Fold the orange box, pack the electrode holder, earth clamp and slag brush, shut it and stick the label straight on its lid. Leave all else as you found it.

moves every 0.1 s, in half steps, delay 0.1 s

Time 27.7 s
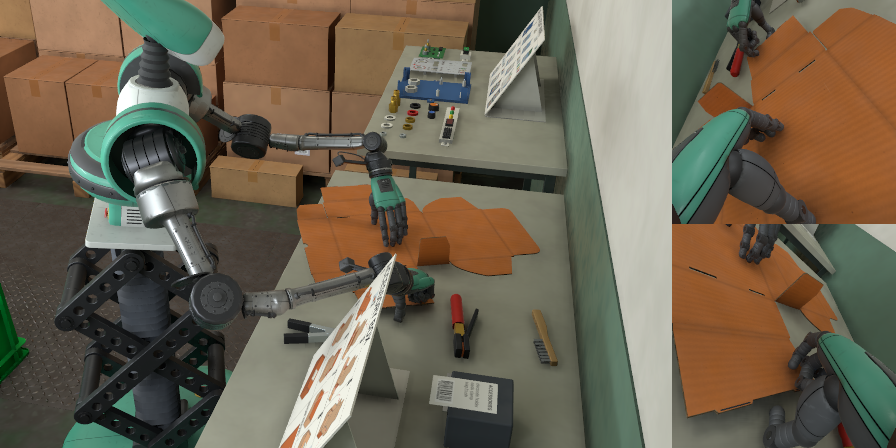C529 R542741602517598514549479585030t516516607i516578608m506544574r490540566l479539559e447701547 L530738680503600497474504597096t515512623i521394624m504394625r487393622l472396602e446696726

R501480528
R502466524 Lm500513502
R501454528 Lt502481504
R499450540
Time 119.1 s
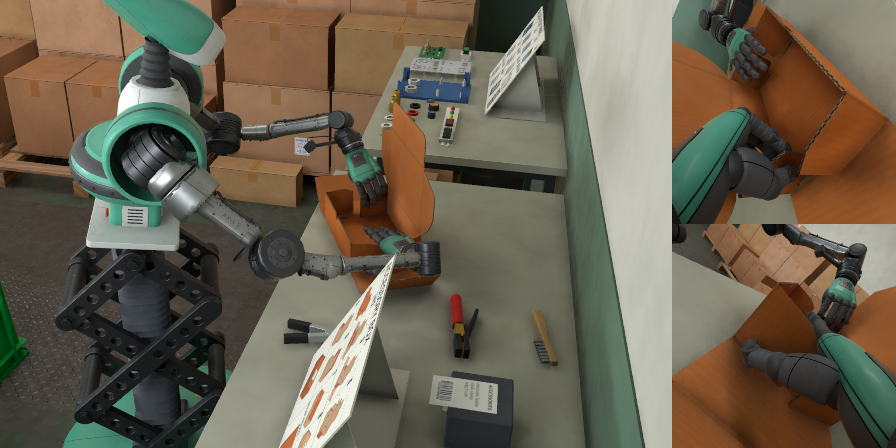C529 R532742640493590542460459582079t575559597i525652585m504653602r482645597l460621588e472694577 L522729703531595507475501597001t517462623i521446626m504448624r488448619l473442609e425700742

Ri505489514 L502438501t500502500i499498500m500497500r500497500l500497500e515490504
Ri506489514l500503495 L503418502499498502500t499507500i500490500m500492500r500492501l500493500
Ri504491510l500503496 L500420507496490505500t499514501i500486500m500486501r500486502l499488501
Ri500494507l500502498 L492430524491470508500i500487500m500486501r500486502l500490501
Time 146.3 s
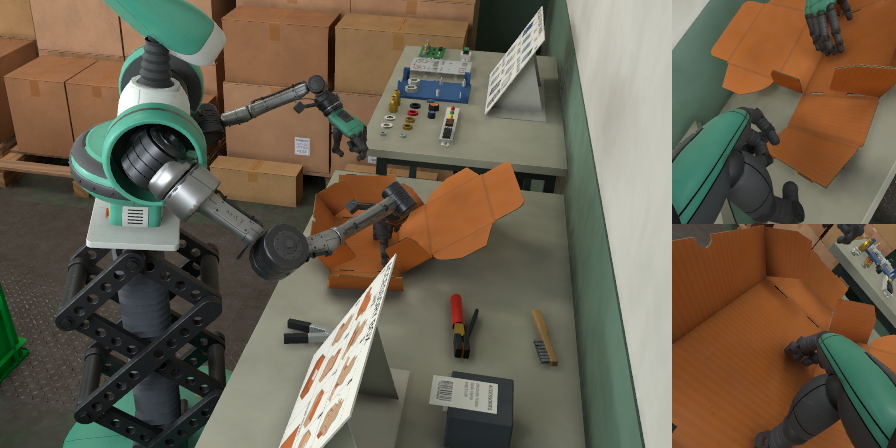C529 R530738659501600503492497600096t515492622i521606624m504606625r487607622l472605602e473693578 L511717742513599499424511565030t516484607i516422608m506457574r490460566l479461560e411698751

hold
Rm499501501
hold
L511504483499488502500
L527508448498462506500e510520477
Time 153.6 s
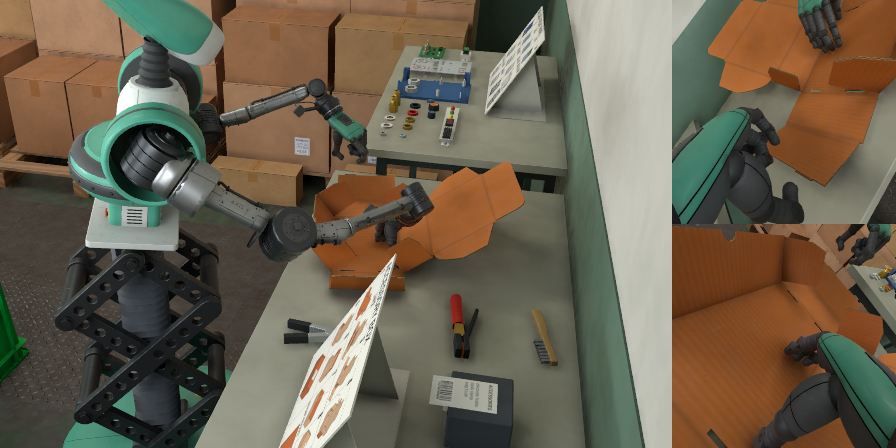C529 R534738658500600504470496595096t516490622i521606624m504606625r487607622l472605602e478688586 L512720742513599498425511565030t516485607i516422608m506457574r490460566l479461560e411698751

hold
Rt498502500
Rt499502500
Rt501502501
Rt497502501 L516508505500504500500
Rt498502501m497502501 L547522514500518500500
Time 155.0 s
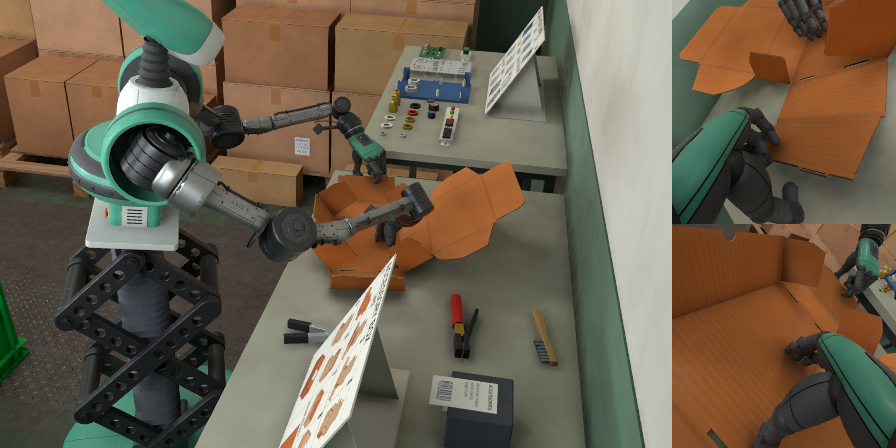C529 R534738658500600505470496595096t516490622i521606624m504606625r487607622l472605602e478688586 L524735740517598490440518578030t516485607i516422608m506457574r490460566l479461560e425699744

Rm496503500 L505454448
Rt501502501 L505454441505500504500
L503470437507500508500
Rt498502501 L504486432508498509500
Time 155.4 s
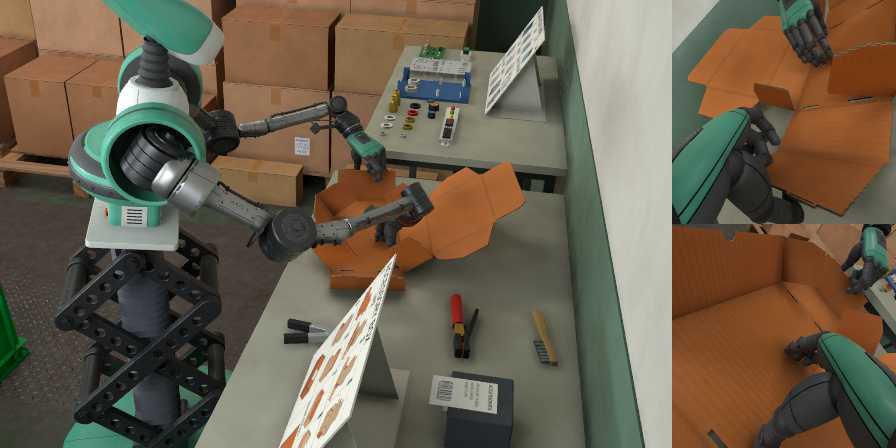C529 R534738658500600504470496595096t516490622i521606624m503607625r487607622l472605602e478688586 L524727728517598491440518578030t516485607i516422608m506457574r490460566l479461560e424700743

L505500431507498508500
Rt496503501m498501501 L504516430505500506500
Rm499500501 L503524437504500505500t503497499
Rt499503501m500500502 L505522458t505496498r500501500
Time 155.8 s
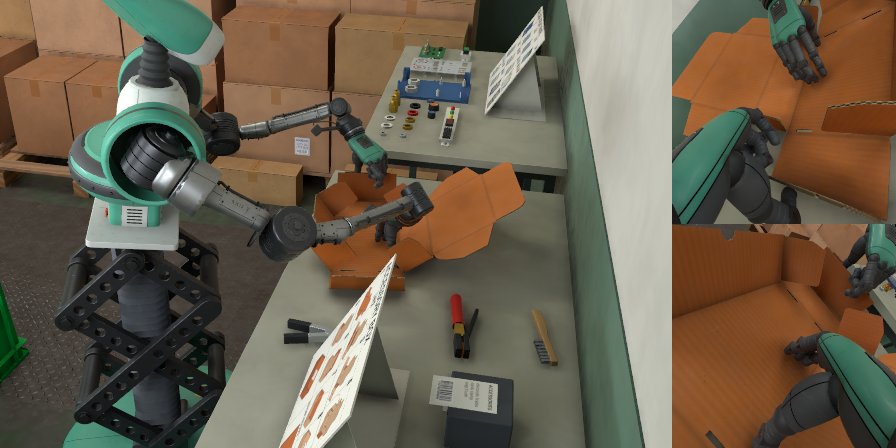C529 R534738658500600504470496595096t516489622i521606624m502608625r487607622l472605602e478688586 L523727715513599496439511578033t512487608i516422608m506456575r490459566l479461560e425702741

Rt497503500m501499501 L506508495t507495498
Rt499503501m501499502 L510486556493498500500t508494497
Rt497503500m501498501 L512454600492500497500t505497498
Rt497503500 L516418593495504496500t501500500
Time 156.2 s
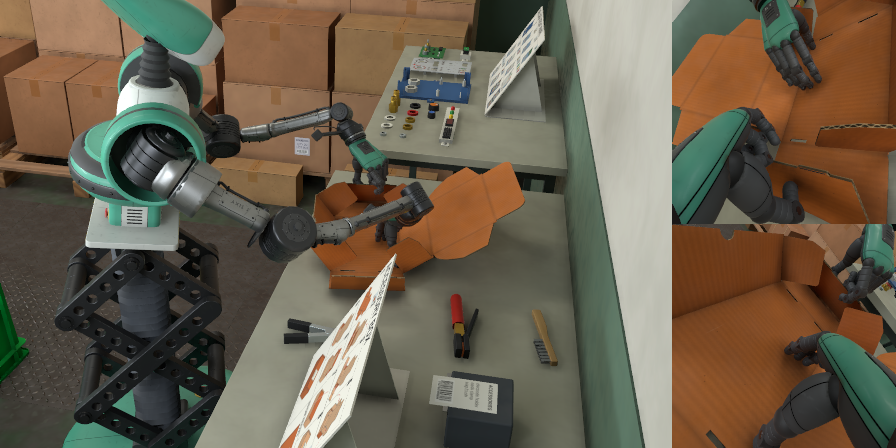C529 R535738658500600504471496596096t516490622i521606624m503609625r487607622l472605602e478688586 L524725719513599495439512578028t518483606i516422608m506456574r490460566l479461560e425699743

Rt496503500m501497501 L534400551502510497500t498502501
Rt501503501m501496502 L572410498514522498500
Rt496503501 L591438467522528501500
Rt498503501 L566468470517520501500
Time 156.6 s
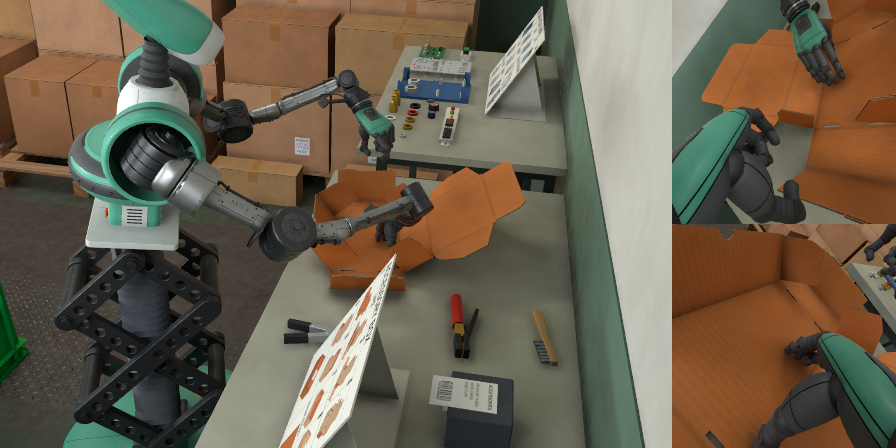C529 R535738658500600504471496596096t516489622i521606624m503608625r487607622l472605602e478688586 L533707726515599498448510585030t517484607i516422608m506457574r490460566l479461560e442687742

Rm501495502
Rt495503501 L504504501
Rt497503500
Rt496504500m501494502
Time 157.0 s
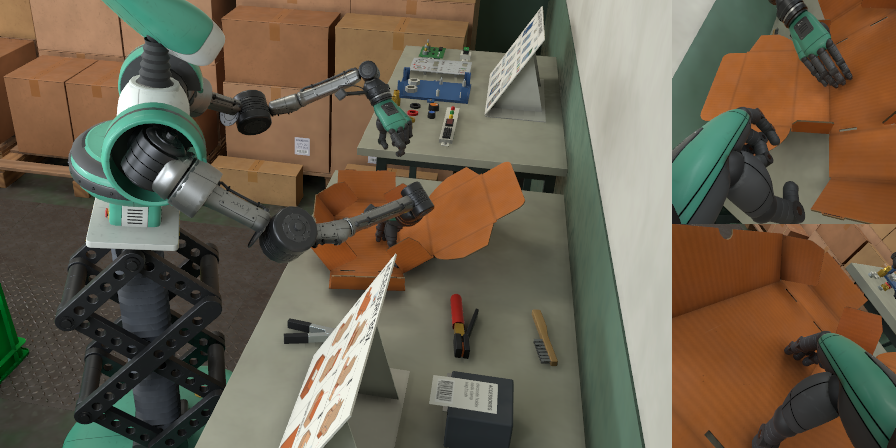C529 R535738658500600504471496596096t516489622i521606624m503608625r487607622l472605602e478688586 L538704724515599502453505588030t516484607i516422608m506457574r490460566l479461560e445685741

Li500499500
Rt498504501 Lt500502503i500496505m500500504r500500501
Rm502493502 Lt501509512i501488514m499497521r500501514l500501504
Lt501518516i502479516m498475542r498489539l501500525
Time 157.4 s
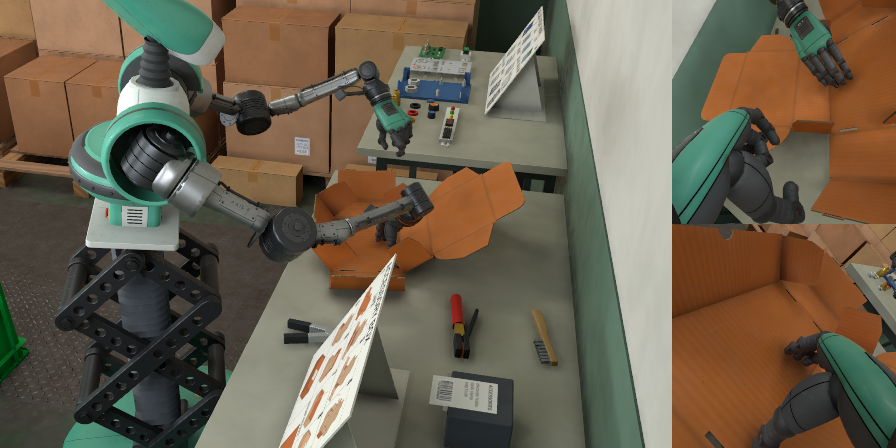C529 R535738658500600505471496596096t517489622i521606624m503608625r487607622l472605602e478688586 L538704724515599502453505588032t516485609i516419611m506457577r490460567l479461560e445685741

Lt500524512i504478510m498451544r497460553l497477546
Rt496504501m501493502 Lt501519505i505486503m499442529r496436541l492442540
Rt498504501m501492502 Lt498511500m500465511r499450519l492437518
Li502499500m500481500r501468501l496462499
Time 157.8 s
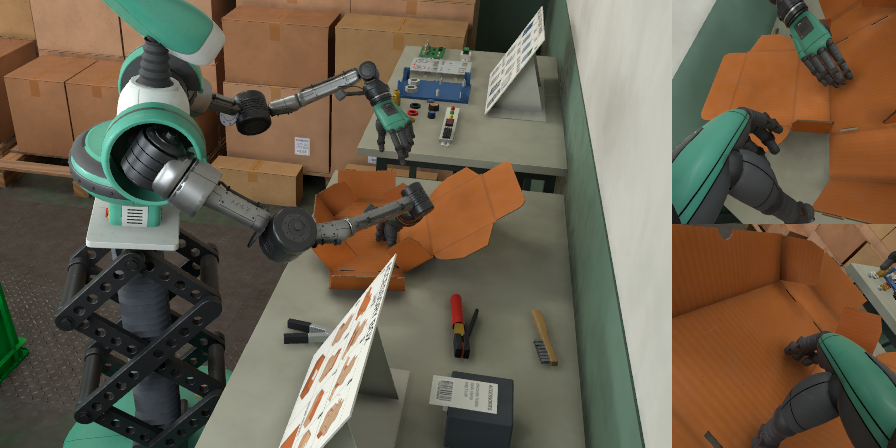C529 R535738658500600504471496596096t517488622i521606624m504608625r487607622l472605602e478688586 L538704724515599502453505588095t517510624i520395624m504406626r487414624l474425610e445685741

Rt496504501 Lm500492499r501487498l500486495
R498524493496500502500 L505502494500502500500t499498500i500507501m500502499r500498498l501506503
R496494499499508502500t500504501m502491502 L509502472503518492500t499492501i500512501m500510500r500508499l501509504
R491464508500520500500t498504501m502491502e496504466 L512502446508536483500t500487501i500515501m500513500r500511500l501508503
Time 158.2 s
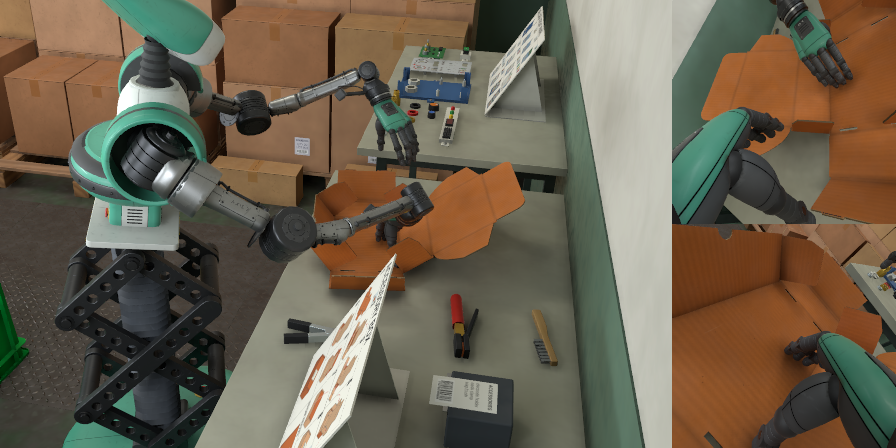C529 R534738658500600504472496596096t515489622i521606624m504608625r487607622l472605602e477689585 L538704723516599502454506589096t515511623i521399625m504398625r488397622l472404606e446685740

R483460519500544500500t502502500 L512500431510546477500t500485501i500512500m500513500r500512500l500508502
R469474527497564500500t499497500m499504499 L509498429511548476500t500487500i500512500m500512500r500512500l500511501
R461494531496576502500t500496500m499506498 L507504435510546477500t500488500i500512500m500512500r500511500l499509500
R464498533499578502500t501496500m499506498 L507514442507540480500t500488500i500512500m500512500r500512500
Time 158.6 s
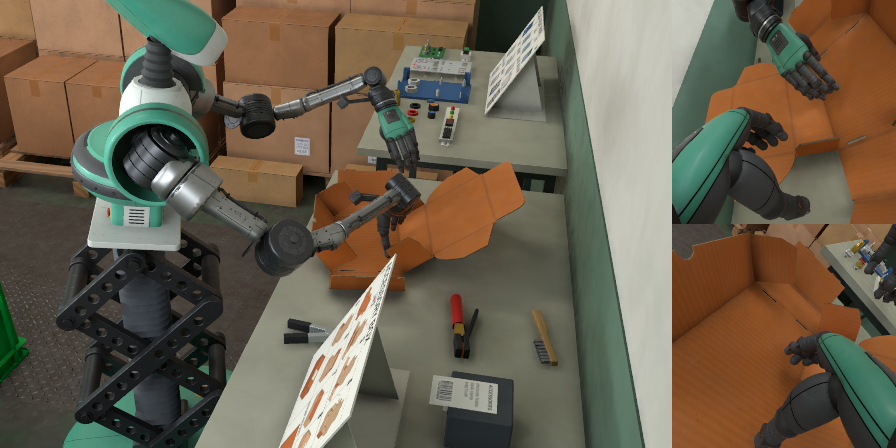C529 R530732662501600503506497600096t515490623i521606624m505601627r487607622l472605602e473693575 L542704709532595502485503599064t515494624i521415625m504414625r488412622l473418611e449686735

R470504535500578500500t499499500 L505528464505526486500t500488500i500512500m500512500r500512500l500506499
R476506534500578500500t500499500 L503536480503514492500t500490500i500512500m500512500r500512500l500509499
R482510537500578500500t499500500 L500536493t500490500i500505500m500507500r500511500
R485512536500580500500 L500532497500502500500t500491500i500505500m500505500r500505500
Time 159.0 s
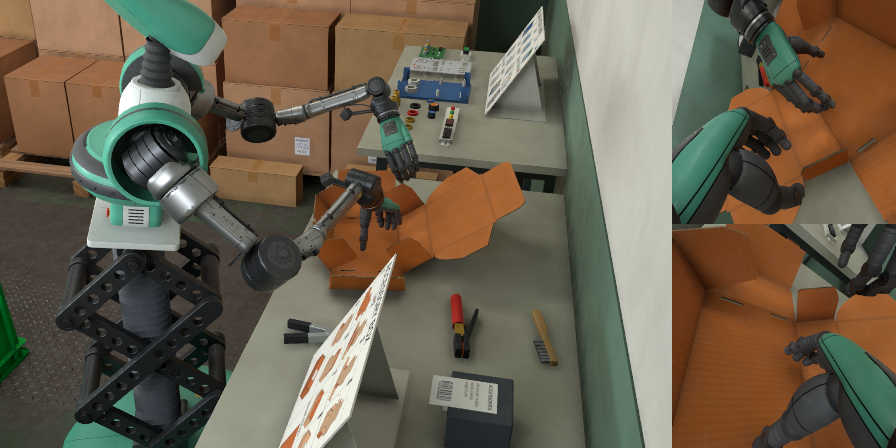C529 R525733669502600502558497582096t515487623i521606624m504606625r487607622l472605602e468699576 L543710702540592499503500600036t515481624i521430626m504429625r488427622l472428609e449688733

R488514536500580500500 L500532500t500498500i500503500m500501500r500504500l500502500
R489516534498576499500 L500532500t501486497i500511498m500505499
R492524524498556499500 L500534500t500498500i500501500m500502500
R492530514498534499500 L498532499t501489497i500504498m500503499
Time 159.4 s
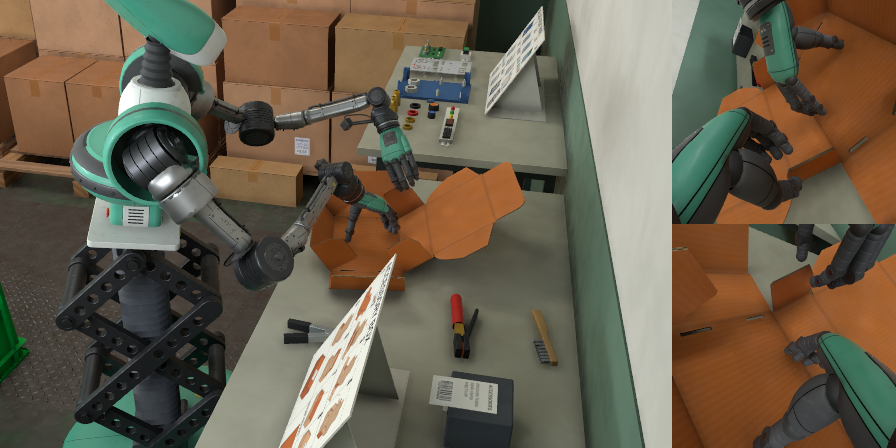C529 R522736676503600502591497540096t515488623i521606624m504606625r487607622l472605602e463705589 L543716702540592499503500600020t516471623i521438625m504433625r488432622l472431609e448690732

R495536504 L498532499t499504501i500495501m500499501
R494536498t501500500 L498528499
R495538496498500503500m500501501 L502520501
Rt503501501 L503510502500500500500
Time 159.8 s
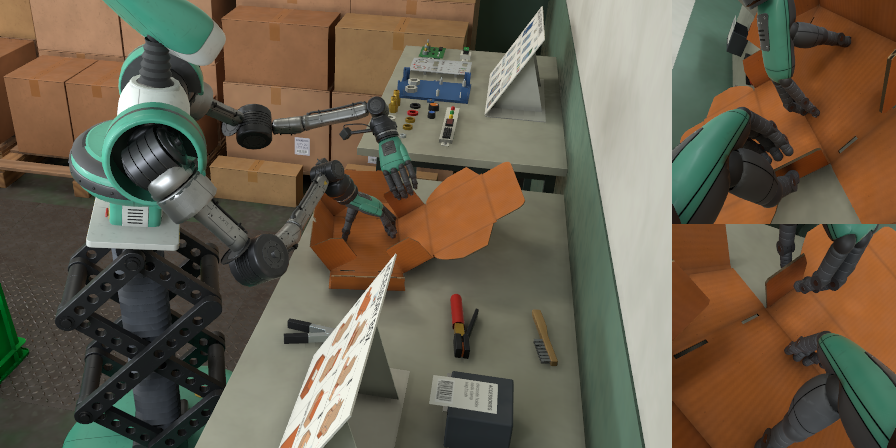C529 R522738677504600502595496531096t513487622i521606624m504606624r487607622l472605602e462705591 L543722702540592499503500600023t515471624i521434625m504433625r488432622l472431609e447691731

Rt504501501
Rt505502501m501501502
Rt506502501 Lt500501500
hold
Rt507502501 L503502502
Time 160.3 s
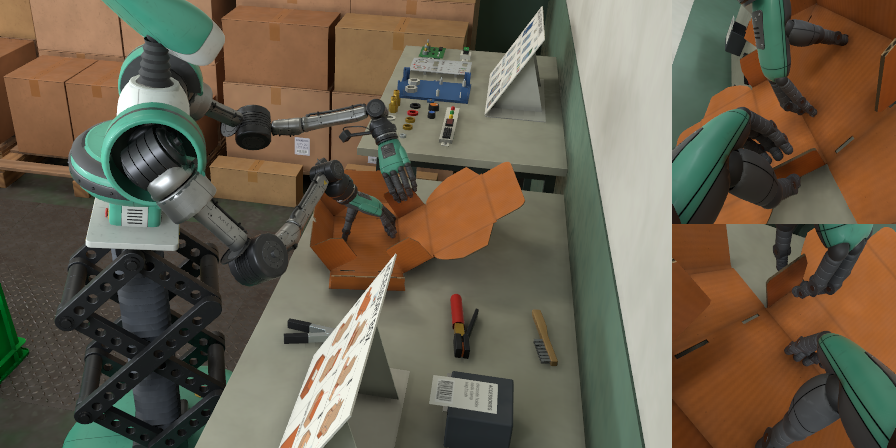C529 R522738677504600502595495531096t513487622i521606624m504606625r487607622l472605602e462705591 L543723702540592499503500600025t515473624i521434625m504433626r488432622l472431609e447691731

Rt507502501
Rt508502501 L503502502
Rt508503501m501501502
hold
Rt509503501 L503502502
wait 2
Rt509504501
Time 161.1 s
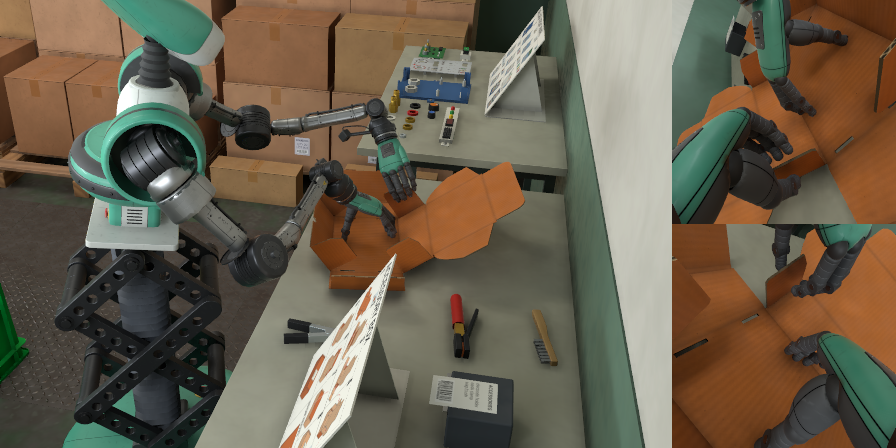C529 R522738677505600502595495532096t514487622i521606624m504606626r487607622l472605602e462705591 L542722702540592499503500600025t515473624i521434625m504433626r488432622l472431609e447692732

Lt500499500i500502500m500502500r500502500l500502500
Rt510505501m500502500 Lt500496500i500505500m500506500r500506500l500505500
Li500506500
R497540498 Lt500496501i500506500m500506500r500506500l500505500
Lt500497501i500506500m500506500r500506500l500505500
Rt511503500m500500501 Lt500496500i500506500m500506500r500506500l500505500
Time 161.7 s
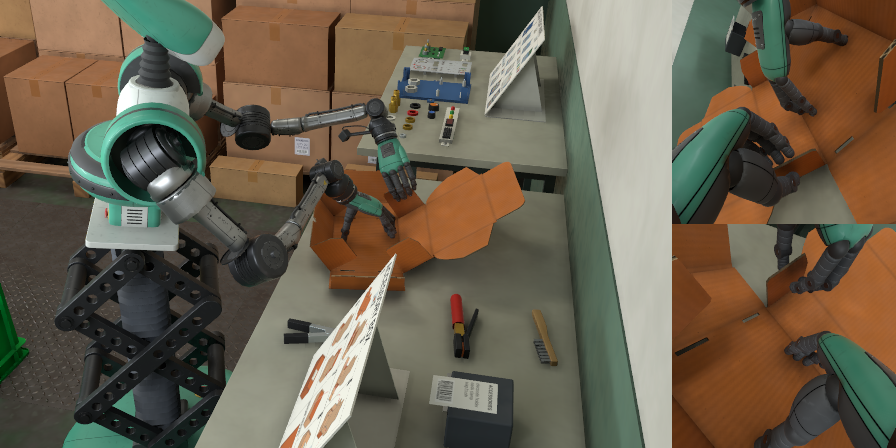C529 R521738677504600502595496532096t514488622i521606624m504607625r487607622l472605602e462705591 L542722702540592499503500600014t515469625i521440626m504440626r488439622l472437609e447692732

Lt500494500i500506500m500506500r500506500l500505500
Rt512503500 Lt500493500i500506500m500506500r500506500l500505500
Rt510503501m500499501 Lt500494500i500505500m500505500r500505500l500505500
Rt506504501 Lt500493499l501505500
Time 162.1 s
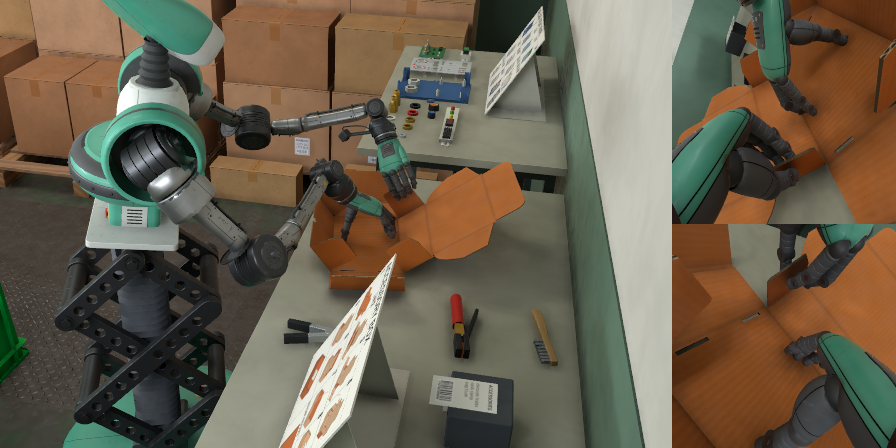C529 R521738677504600502595495532096t514488622i521606624m504607625r487607622l472605602e462705591 L542722702540592499503500600002t515463625i521447626m504447626r488446622l472443609e447692732

Rt508504501 Lt501487495i499507497m500504497r500506499l501507500
Rt502505501m500500502 Lt503473487i498514493m500507495r500504498
Rt505504501 L502504501t506461478i498521489m501511493r501507497
L487504497t506461478r502507497
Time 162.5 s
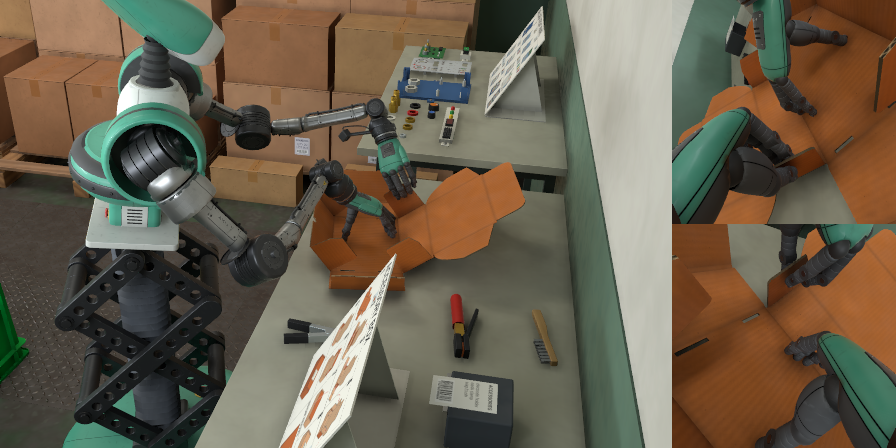C529 R521738677505600502595495532096t512488621i521606624m504607625r487607622l472605602e462706591 L542722702540592499503500600000t515461624i520449625m504448625r487448622l473450609e447692732

Rt506504501 L469506494i500521489m501511494
Rt504504501 L456514494
Rm500500501 L452520501500500500500
Rt506504501 L454530505m501510495
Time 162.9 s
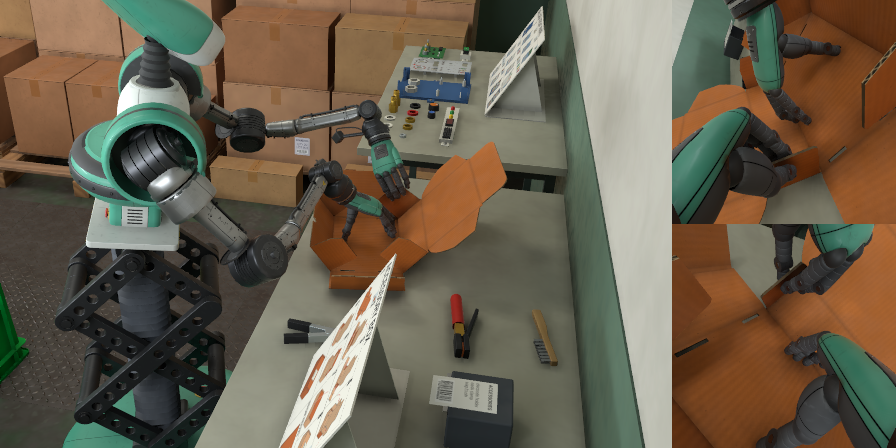C529 R521738677506600502595494532096t512488621i521606624m504607625r487607622l472605602e462706590 L536724701541591499503500600000t514461624i520449625m504449624r488449622l473451609e439696735

Rt505504502 L459538504498500499500
Rt502505502 L469548504
L479558504l501502499
Rt507504501 L492548507
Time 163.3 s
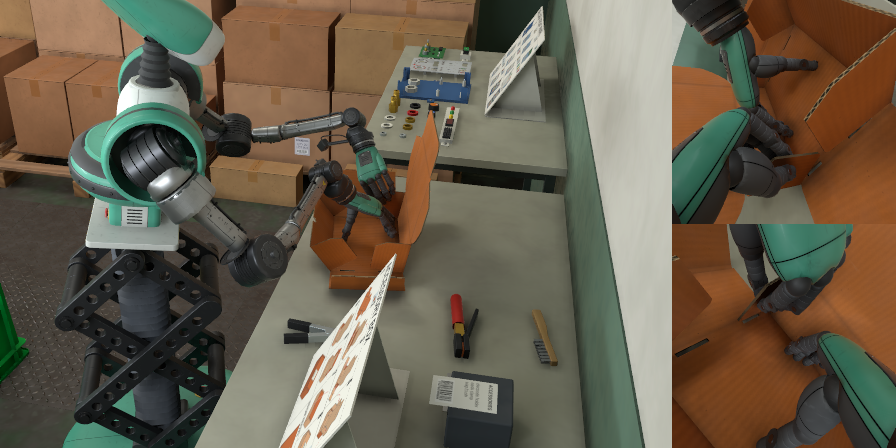C529 R521738677505600502595495532096t512488621i521606624m504607625r487607622l472605602e462706591 L528729701544590498504500600000t514460624i520448625m504449624r488450622l473450609e431701737

hold
Rm501498501 L504530505
Rm501497501
hold
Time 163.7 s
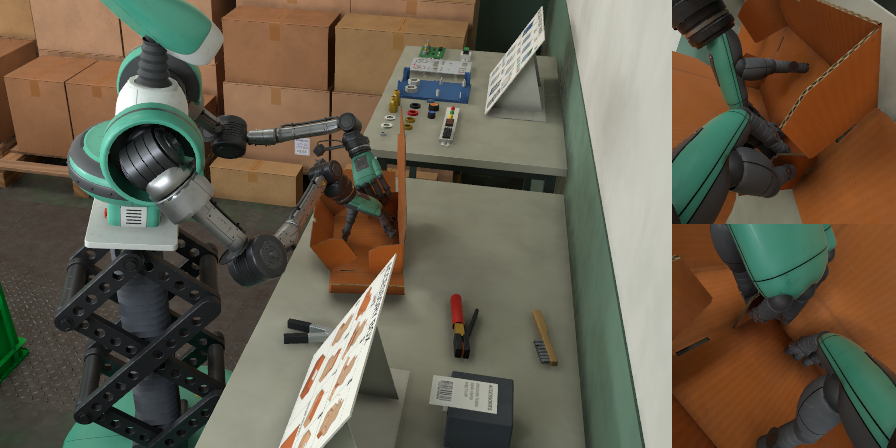C529 R521738677505600502595495532096t512489621i521606624m504608625r487607622l472605602e462705591 L527731701544590498504500600000t514460624i520448625m504449624r488450622l472451609e431701737

Rt505503501m501497502 L502530507
Rt506503501
Rm500496502
R498530499m500496502
R498510499499500504500
R500486497499496502500m500495502
R500464493500486500500
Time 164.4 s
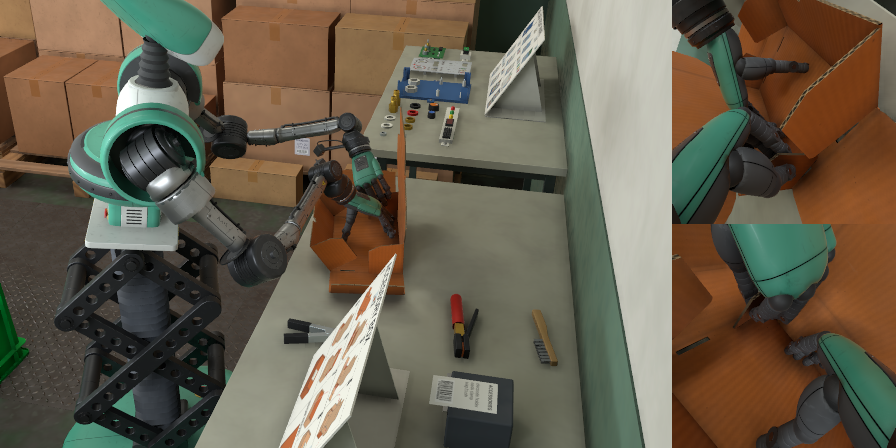C529 R521738677504600501595495532096t516491622i521606624m504608626r487607622l472605602e462706590 L527731701544590498504500600000t514460624i520448625m504449624r488450622l472451609e430701737

R501452483500470500500t501499501m500499499
R497464468500450503500t497497501m500502498e518480433
R496478456499436504500t498496500e518474418
R495484454499430504500t501497500
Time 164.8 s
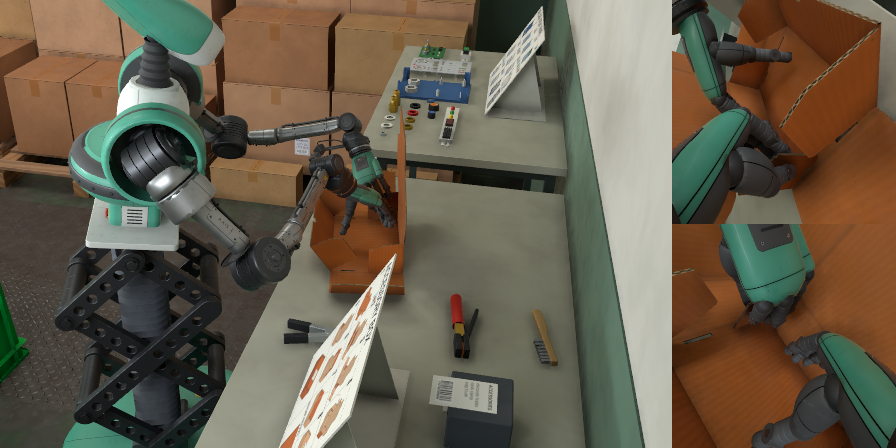C529 R519729672504600502583495555096t517489623i521606624m504605625r487607622l472605602e465702578 L527731701544590498504500600000t514460624i520448625m504449624r488450622l472451609e430701738

R494484452499428504500t499499500m500501500
R492486451499426504500
R490486447500426503500
R492488445500428503500
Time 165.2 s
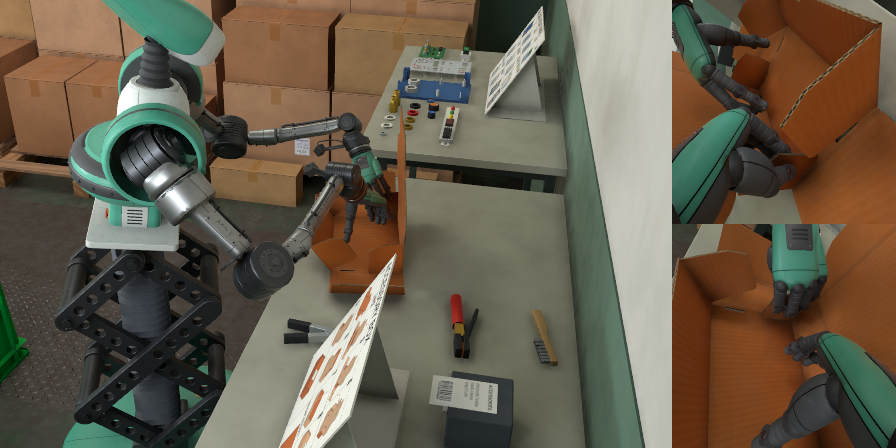C529 R517726662502600502545497589096t516488623i521606624m504606625r487607622l472605602e467696565 L527731701544590498504500600000t514460624i520448625m504449624r488450622l472451609e430701738

R492490451500436503500
R496494472500462503500
R502500491500486503500
hold
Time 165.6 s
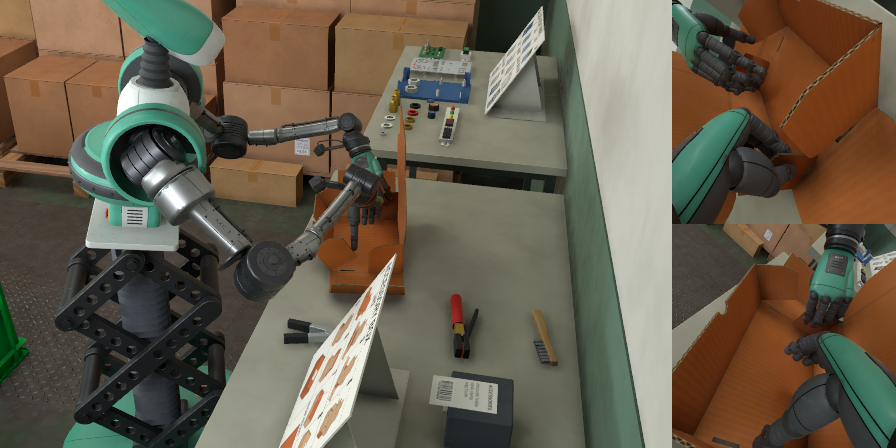C529 R515724654501600503511497599096t515488623i521606624m504606625r487607622l472605602e468692561 L527731701544590498504500600000t514460624i520448625m504449624r488450622l472451609e430701738

hold
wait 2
R506504502
R508508503
hold
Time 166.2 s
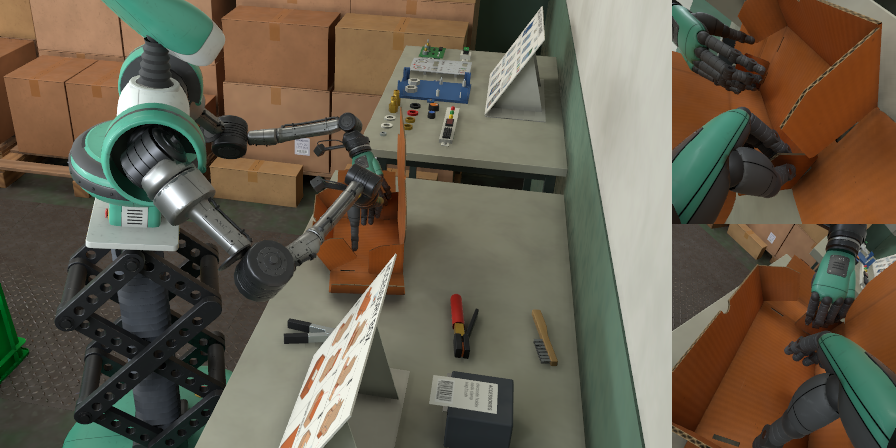C529 R515724654500600503511497599096t515488623i521606624m504606625r487607622l472605602e468693561 L527731701544590498504500600000t514460624i520448625m504449624r488450622l472451609e430701738

hold
hold
Rt512505501i501508496m500510498r499509497l498505497
Rt520514501i502512495m500517495r498516493l496505497
Rt519527502i503510495m500517494r497516493l495504497
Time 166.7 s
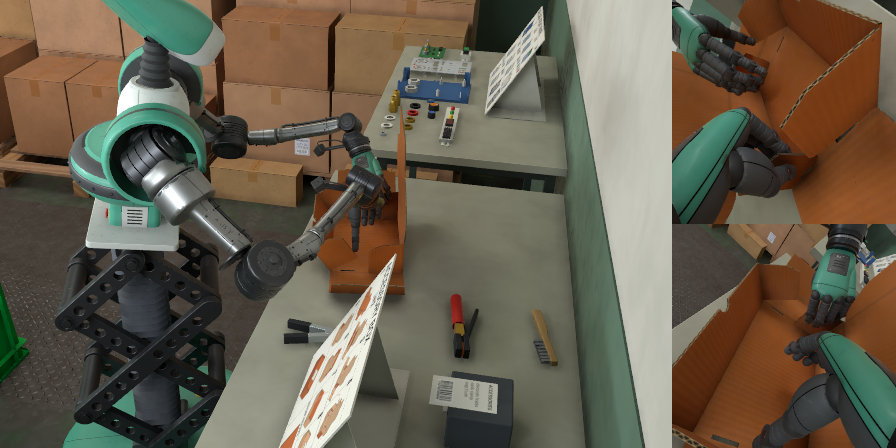C529 R516724654500600503511497599096t521490624i522610622m504611624r487611621l471607601e468693561 L527731701544590498504500600000t514460624i520448625m504449624r488450622l472451609e430701738

Rt513537500i503510494m500517493r497516491l496504497
Rt508538497i502508495m500516492r498515490l497504496
Rt506536493i501511493m500514492r498514489
Rt506525492i501512491m500511493r499514488l498505496
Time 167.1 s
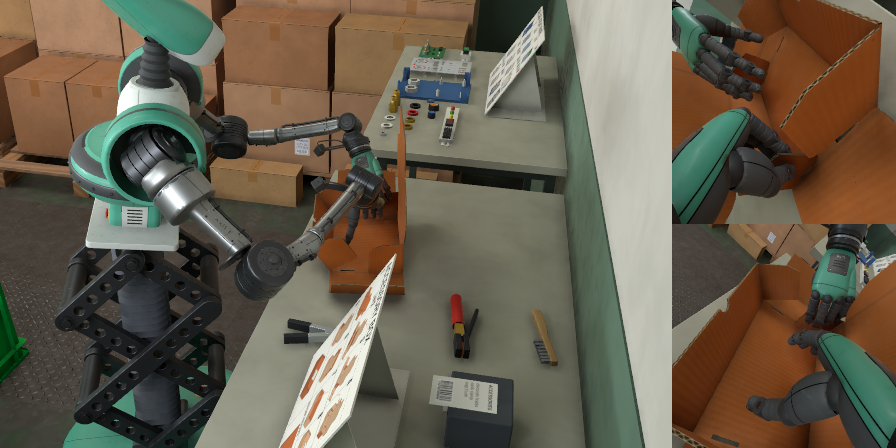C529 R516724654500600503511497599082t539531624i525623615m504634615r484632609l467610598e468693561 L527731701544590498504500600000t514460624i520448625m504449624r488450622l472451609e430701738

Rt506515494i501510492m500508495r499510491
Rt505507496i501510492m500506497r499507494l498505496
Rt504504497i501510490m500505497l499504496
Rt507502496i501508491m500504497l498504496
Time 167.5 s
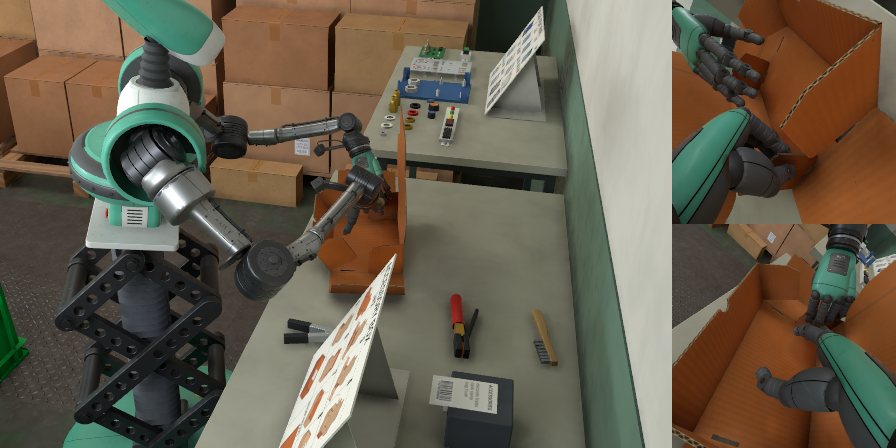C529 R516724654500600503511497599074t546551617i526637605m504644609r482645598l465615595e468693561 L527731701544590498504500600000t514460624i520448625m504449624r488450622l472451609e430701738

Rt520502491m500505497r500500499l498504496
R501496498503498500500t523503489i500505494m500504497r500501498l498504496
R484468475516492492500t516502491m500504497r500500499l499504495
R465442448533484487500t508500496i500505494m500504497l499504495
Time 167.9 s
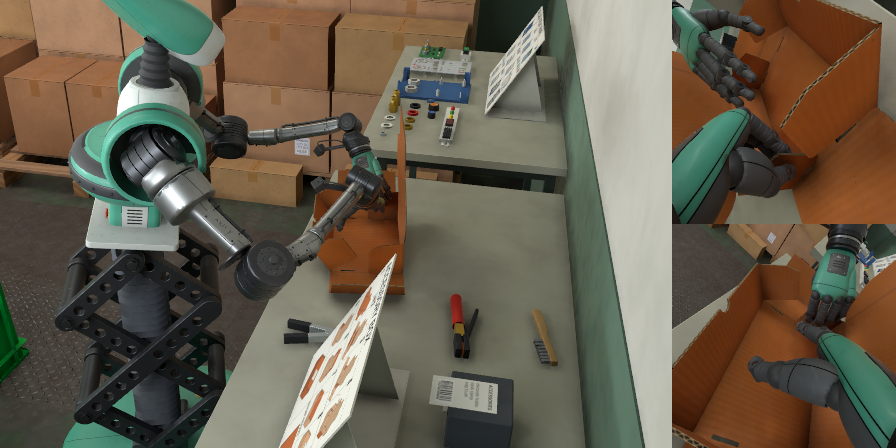C529 R515723653501600505510495599076t567554607i526641600m504650605r482645597l463619590e466693558 L527731701544590498504500600000t514460624i520448625m504449624r488450622l472451609e430701738

R448454420538484486500i501505494m500503497r500499501l499504495
R442488408536490490500t502499500
R446530416532494492500t502498500i501502498m500501499l499504495
R460558434528496494500t502499500m500505494l499504495
